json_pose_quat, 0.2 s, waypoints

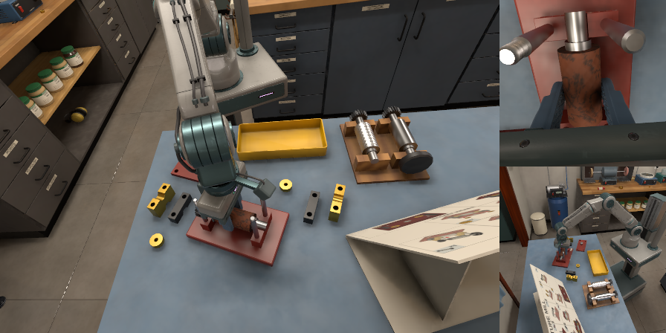R 656 -123 51, 1 -1 -100, 76 -65 1, 39. Camera 947 -120 548, -62 11 -77, 32 94 -12
{"arm": {"position": [0.656, -0.123, 0.051], "rotation": [0.006, 0.908, 0.419, 0.001], "gripper": 0.039}}

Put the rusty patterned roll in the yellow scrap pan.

{"arm": {"position": [0.656, -0.123, 0.098], "rotation": [0.005, 0.910, 0.414, 0.003], "gripper": 0.029}}
